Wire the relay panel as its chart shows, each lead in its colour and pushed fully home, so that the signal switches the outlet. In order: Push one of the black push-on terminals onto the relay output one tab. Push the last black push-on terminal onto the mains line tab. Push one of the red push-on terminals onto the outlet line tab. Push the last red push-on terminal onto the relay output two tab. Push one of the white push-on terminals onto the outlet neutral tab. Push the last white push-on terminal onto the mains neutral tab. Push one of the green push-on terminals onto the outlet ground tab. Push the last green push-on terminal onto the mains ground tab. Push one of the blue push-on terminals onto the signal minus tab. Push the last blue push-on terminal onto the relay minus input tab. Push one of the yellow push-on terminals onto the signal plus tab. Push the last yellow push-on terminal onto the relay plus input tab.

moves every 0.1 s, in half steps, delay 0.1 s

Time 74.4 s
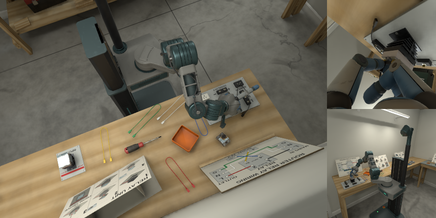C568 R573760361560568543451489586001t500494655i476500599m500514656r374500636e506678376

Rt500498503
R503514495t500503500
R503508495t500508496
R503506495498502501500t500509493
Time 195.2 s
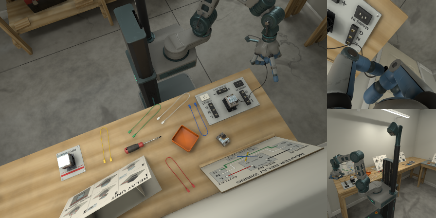C568 R609746405513595473597495525001t500494633i476500599m500513630r374500636e545662463

R498500507498490504500
hold
hold
hold
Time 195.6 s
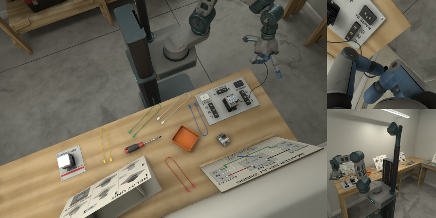C568 R608746407512595472593500536001t500494633i476500599m500513630r374500636e545663466

hold
B497500500
B486500500
B471500500
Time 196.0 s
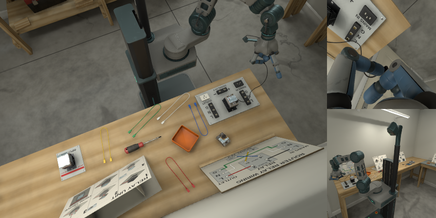C568 R608746407511595472593500536001t500494633i476500599m500513630r374500636e545663465

B458500500
B449500500
B447500499
B450500499
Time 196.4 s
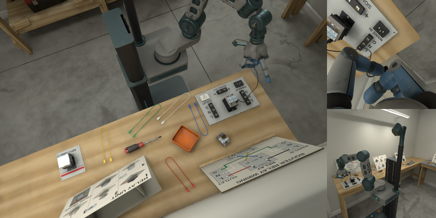C568 R592746401511595472593500536001t500494633i476500599m500513630r374500636e529663459

B458500500
B471500500
B487500500
R504502502498500501500
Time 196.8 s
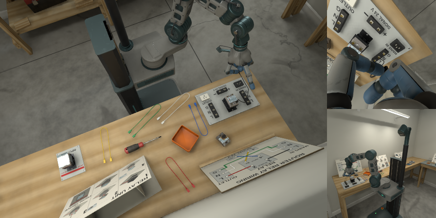C568 R574746394512595472593499536001t500494633i476500599m500513630r374500636e512663452

hold
R500500500
hold
hold
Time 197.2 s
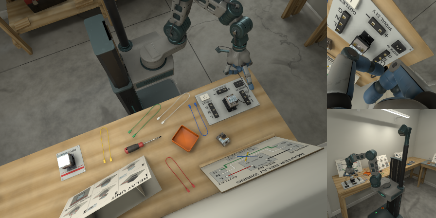C568 R574746393511595471593500536001t500494633i476500599m500513630r374500636e512663452

hold
hold
R500488503497500500500
R499472506496500498500
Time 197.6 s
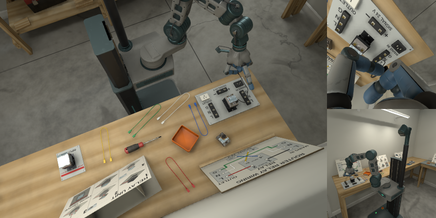C568 R574746393511595471593500536001t500494633i476500599m500513630r374500636e512663452

R497452510492500496500
R497438512489500496500
R492436522485500494500
R486446534483500495500
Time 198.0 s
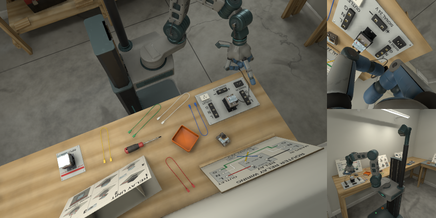C568 R574737395514593466593500536001t500494633i476500599m500513630r374500636e507662456

R473472552481500495500
R464498567479500493500
R459520571479502493500
R464536567482500494500
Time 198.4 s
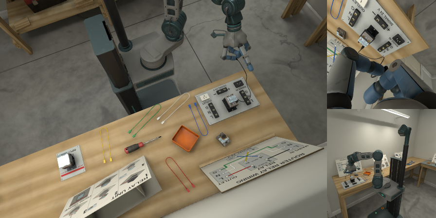C568 R569731405518587454593500537001t500494633i476500599m500513630r374500636e496661465

R476560550483500495500
R483580534486500496500
R493594521486500496500
R496600514489500496500
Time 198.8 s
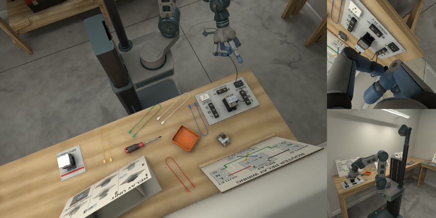C568 R563742415522580444593500536001t500494633i476500599m500513630r374500636e489661471

R497602512489500496500e569512516
R499602511489500496500e580526523
R497602512491500495500e577540520
R497596510492500496500e574548516
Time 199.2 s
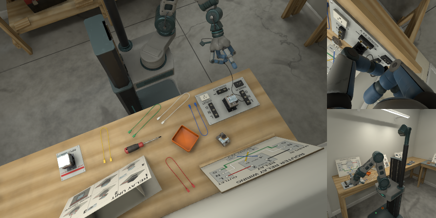C568 R563763418524574437593501536001t500494633i476500599m500513630r374500636e503664474

R498588507
R498578507
R499564506499498498500
R499550506
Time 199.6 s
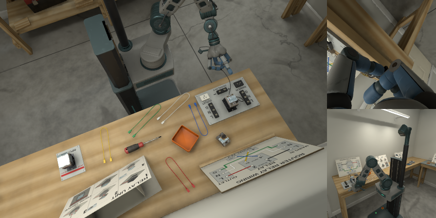C568 R562783420525571434593501536001t500494633i476500599m500513630r374500636e521676476

R499534506
R500522503
hold
hold
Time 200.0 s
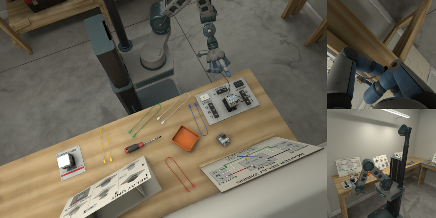C568 R562790420526570434593500536001t500494633i476500599m500513630r374500636e525680476

R499500498
hold
hold
hold
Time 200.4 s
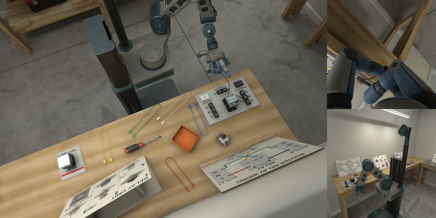C568 R562790420526570434593500536001t500494633i476500599m500513630r374500636e525680476

Rt500499503m500504503
Rt500500502
Rt500500502
Rt500499503m500498501
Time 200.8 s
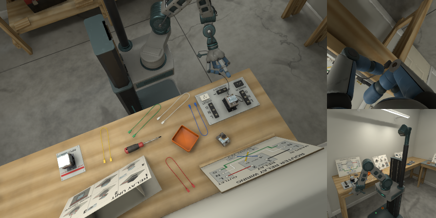C568 R562790420526570434593500536004t500493635i476500599m500516632r374500636e525680476

Rt500498503m500498500
Rt500498504m500498501
Rt500498503m500498500
Rt500498503
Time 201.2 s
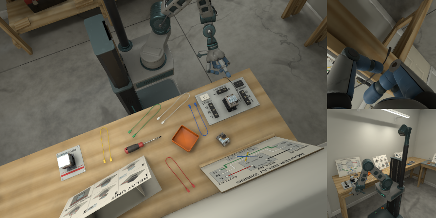C568 R562790420526570434593500536004t500492639i476500599m500515633r374500636e525680476

Rt500497503m500498500
Rt500497503m500498500
Rt500498503
Rt500498503m500498501
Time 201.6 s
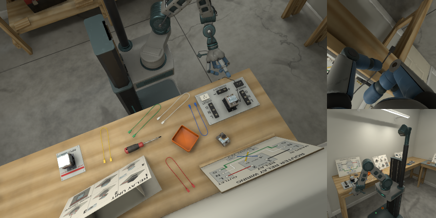C568 R562790420526570434593500536005t500488643i476500599m500513633r374500636e525680476

Rt500498503
Rt500498503m500498501
Rt500498503
Rt500498503m500498501
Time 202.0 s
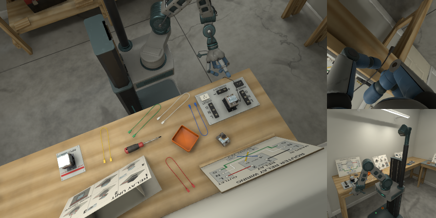C568 R562790420526570434593500536006t500486647i476500599m500510634r374500636e525680476

Rt500497503
Rt500497503m500498501
Rt500497503
Rt500497502m500498500
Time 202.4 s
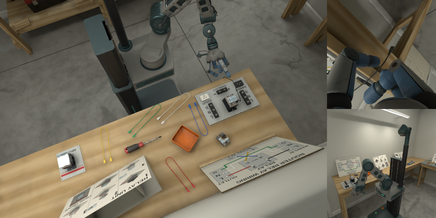C568 R562790420526570434593500536007t500483650i476500599m500509635r374500636e525680476

Rt500497502m500498500
Rt500497503m500499501
hold
Rt500498502
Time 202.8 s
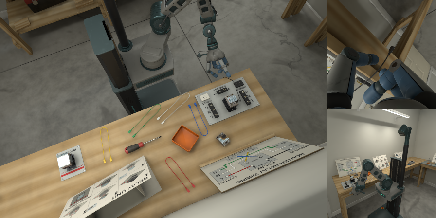C568 R562790420526570434593500536009t500479653i476500599m500507635r374500636e525680476

Rt500497502m500500501
Rt500497502m500500501
Rt500497502m500501501
Rt500498502m500501502
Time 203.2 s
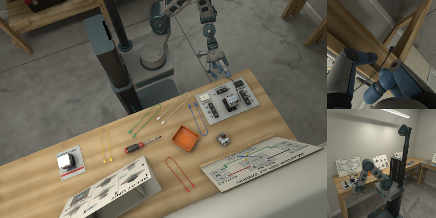C568 R562790420526570434593500536013t500476656i476500599m500507636r374500636e525680476

hold
R498502501m500502505
R498508504498502504500m500503504
R499516508493502508500m500503505
R499526511490502513500m500503505
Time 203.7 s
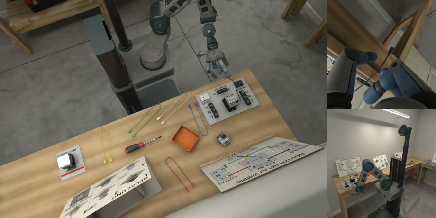C568 R562791421525570433593501536017t500474658i476500599m500510641r374500636e526681477

R503534510487502516500m500503504
R510536500487502518500m500503504
R517534489487502516500m500504504
R516528482492500512500m500504504
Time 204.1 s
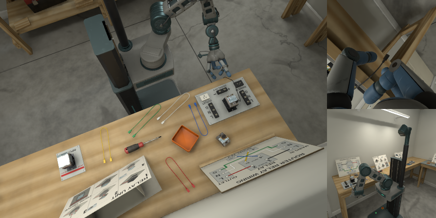C568 R562797422516567427593514534020t500474658i476500599m500513645r374500636e534690482

R513520482495500507500m500504504
R507514487m500504504
R504508492m500504504
R500502497500500500500m500504504
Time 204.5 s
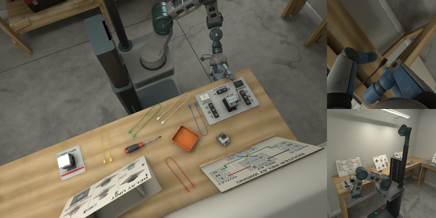C568 R565802418512564424592522533025t500474658i476500599m500518650r374500636e540696481

Rm500504504
R500500500m500504504
Rm500504503
Rm500504503
hold
R502502499
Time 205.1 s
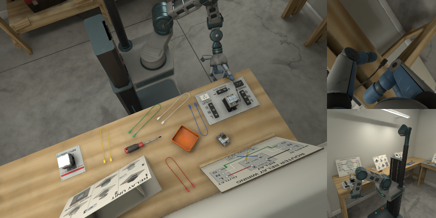C568 R565802418512564424592522533032t500474658i476500599m500525657r374500636e540697480

hold
R502502499
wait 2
Rt500502500
Rt500509502m500493500
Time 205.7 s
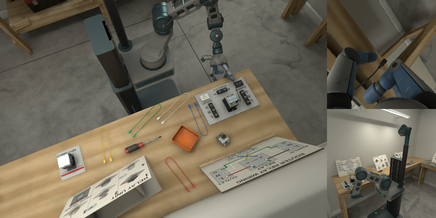C568 R566802418512564424592522533033t500474658i476500599m500527658r374500636e541697480

Rt500509502m500491499
Rt500511500m500491498
Rt500510498m500489497
Rm500489497
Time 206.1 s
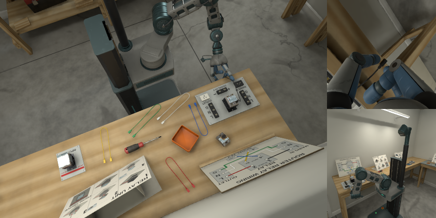C568 R566802418512564424592522533014t500485659i476500599m500518657r374500636e541697480

Rm500490497
Rm500490496
Rt500502499m500488495
Rt500504498m500489495
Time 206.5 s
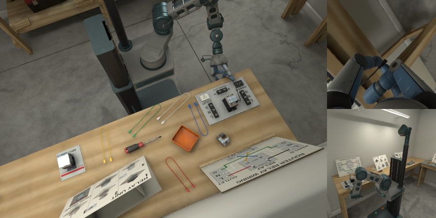C568 R566802418512564424592522533002t500489658i476500599m500510655r374500636e541697480

Rt500507497
Rt500509495
Rt500512494
Rt500513493
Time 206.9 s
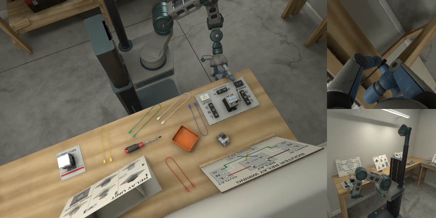C568 R566802418512564424592522533001t500489658i476500599m500509655r374500636e541697480

R500496500
R498490504
R495476509
R494462515
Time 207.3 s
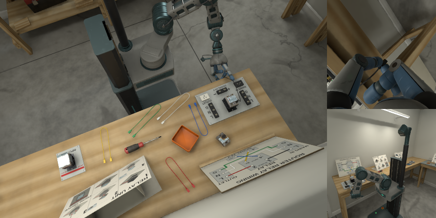C568 R565801418512564424592522533001t500491657i476500599m500510656r374500636e540696480

R494452518503496500500
R492448519507488502500
R491446515514478502500
R490446510521466501500e410416464
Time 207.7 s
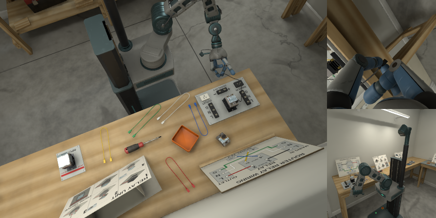C568 R564791422516567427590521539001t500491657i476500599m500510656r374500636e532687482

R489446509523456500500e384414457
R488448507523448497500e367428455
R489448506521446494500e363440463
R491448505519446492500e370460471
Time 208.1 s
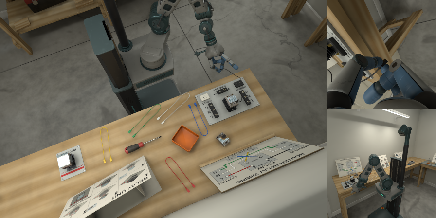C568 R562780425538577448572511569001t500491657i476500599m500510656r374500636e510670474

R494448505515444496500e388476482
R497448500511442501500e418486486
R499452496509442508500e452494487
R504454492506440513500
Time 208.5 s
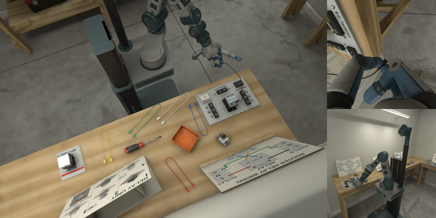C568 R561770426554580474539503592001t500491657i476500599m500510656r374500636e487664469

R504456492504438515500e509496483
R503460490504436515500e533496477
R504464492506442511500e543496474
R500470497508450507500e538500470
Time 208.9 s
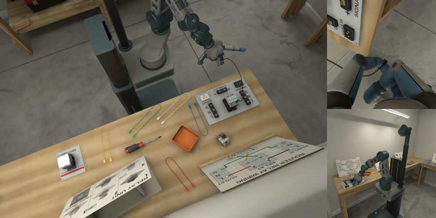C568 R562760426552586500495504600001t500491657i476500599m500510656r374500636e487663467

R497478502505464503500
R495488507504478502500
R496496508
R498500507
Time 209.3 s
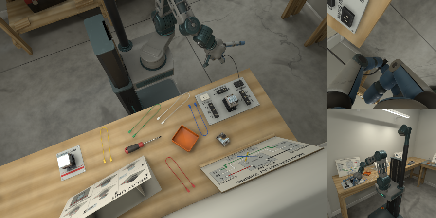C568 R561756427548587513472501596001t500491657i476500599m500510656r374500636e491663463

hold
R500500503
hold
hold
R503492500493494498500
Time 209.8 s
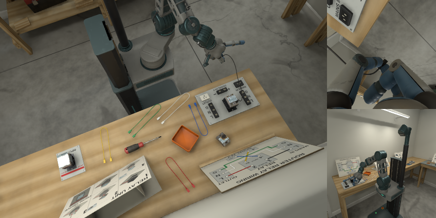C568 R561756428548587514472500596001t500491657i476500599m500510656r374500636e491663463

R507482502484486492500
R512466506472476487500
R517456505462470484500
R519448505455466482500
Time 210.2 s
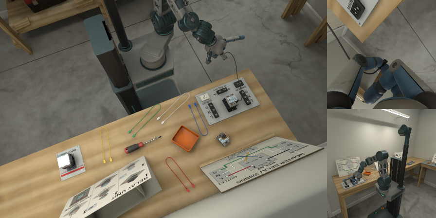C568 R563751428552585508461516591001t500491657i476500599m500510656r374500636e488662467

R519450505455468485500
R514460504464476487500
R510474503475484491500
R506488501488492497500
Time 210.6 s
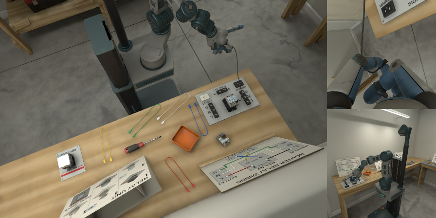C568 R566742429560580496447544572001t500491657i476500599m500510656r374500636e480662475

hold
hold
hold
R499510496506504501500
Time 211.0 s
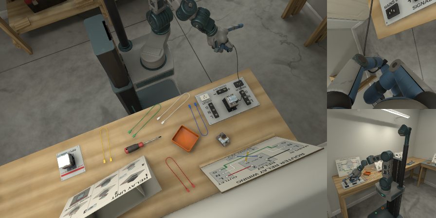C568 R567741429561579494446547569001t500491657i476500599m500510656r374500636e479661476

R499522493512510503500
R499538486522520505500
R501552482532528508500
R500562477536532510500
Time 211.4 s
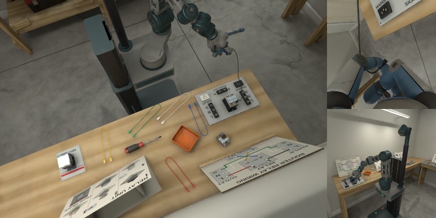C568 R567747427558581498452537580001t500491657i476500599m500510656r374500636e482662473

R499566476537534511500
R497564477536534513500
R498562478533532512500
R498558484523526510500
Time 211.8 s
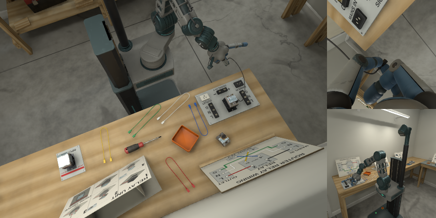C568 R566761423552585506472510595001t500491657i476500599m500510656r374500636e493663462

R497552490514522504500
R496546495507518502500
R498544497501514502500
R498542497500512500500
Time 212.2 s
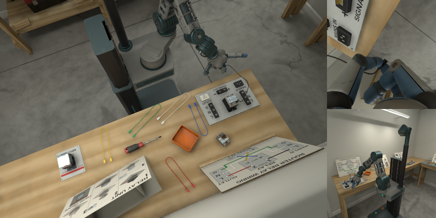C568 R566771420550587507487500599001t500491657i476500599m500510656r374500636e499666454

R498536497499510498500
R499526498500508500500
R500518500498506501500
hold
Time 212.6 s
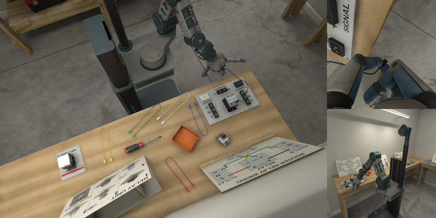C568 R565778420550587504493499600001t500491657i476500599m500510656r374500636e501668450

hold
hold
hold
Rt500491499m500506500
hold
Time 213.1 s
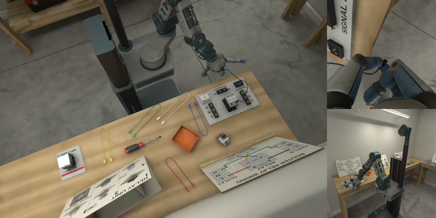C568 R565779420550587503494500600001t500491657i476500599m500510656r374500636e502668450

Rt500491499m500506500
Rt500490499m500506500
Rt500490501m500506500
Rm500508501
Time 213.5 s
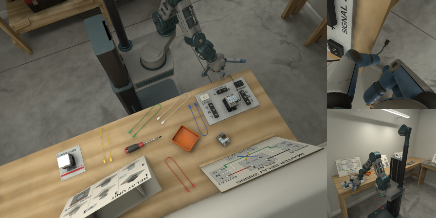C568 R565779420550587503494500600017t500481656i476500599m500517656r374500636e502668450

Rt500497502m500508502
hold
hold
hold
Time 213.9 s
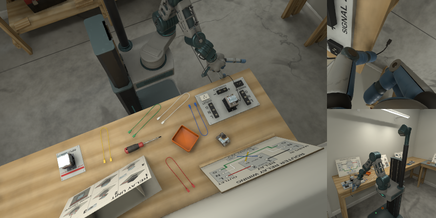C568 R565779420550587503494500600032t500473658i476500599m500525657r374500636e502668450

hold
hold
hold
hold
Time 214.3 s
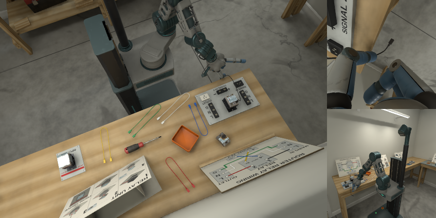C568 R565779420550587503494500600033t500474658i476500599m500526658r374500636e502668450

hold
hold
hold
hold
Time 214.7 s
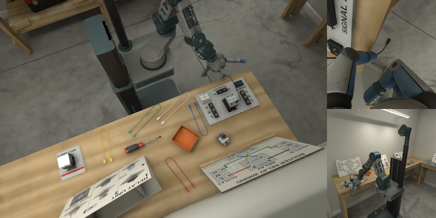C568 R565779420550587503494500600033t500474658i476500599m500526658r374500636e502668450

hold
hold
hold
hold
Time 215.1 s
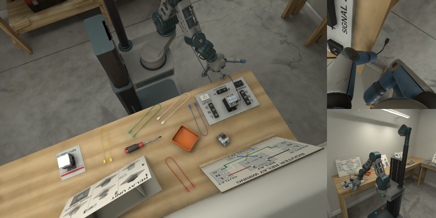C568 R565779420550587503494500600033t500474658i476500599m500526658r374500636e502668450

hold
R498502504500508500500
R496502508499516498500
R492502519496530495500
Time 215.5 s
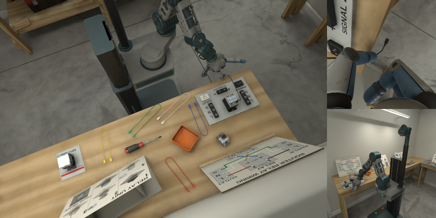C568 R565779420550587502497500600033t500474658i476500599m500526658r374500636e502668451

R490504526497542492500
R486506531497550490500e473496550
R488508533494552489500e475502553
R491512530490550490500e488508553
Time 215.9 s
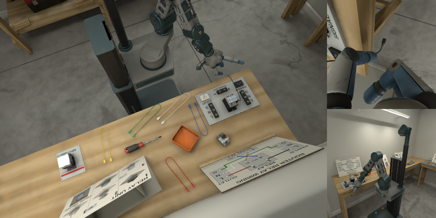C568 R564780424552584486524501597033t500474658i476500599m500526658r374500636e498666459

R500518526483546495500e517518553
R512528518474538506500e553534557
R521536514463534514500
R529542510455532520500
